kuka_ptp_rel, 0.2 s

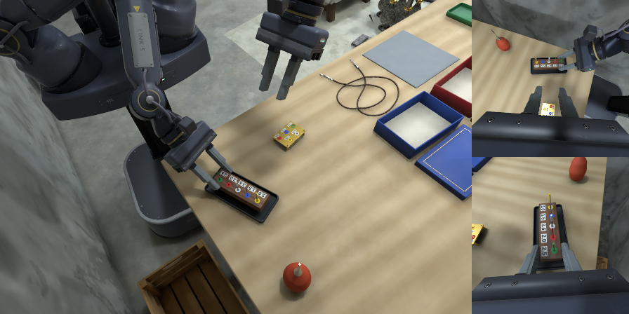R joints -74 90 -58 107 -36 -38 78, 510 90 36, 61 35 -71, 49 -87 0, 40. L joints 29 23 20 96 5 52 -83, 499 236 219, 20 -49 -85, -92 -38 0, 30. Torso joints 536. Camera 877 25 625, -55 17 -82, 43 89 -11

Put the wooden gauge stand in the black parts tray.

R: PTP_REL {A1 0.23, A2 1.25, A3 0.26, A4 -0.34, A5 1.33, A6 -0.42, A7 -0.45}
R: GRIP(29.7)
